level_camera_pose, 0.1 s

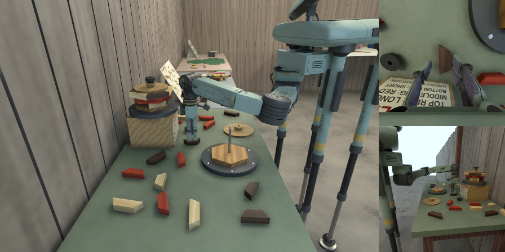R -8 480 962, 0 100 0, 8 0 -100, 47. Base. Camera 531, -2 42 91, 100 4 0
R498620491500600500508500400047 B500500500

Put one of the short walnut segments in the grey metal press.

R498620490500600500509500400047
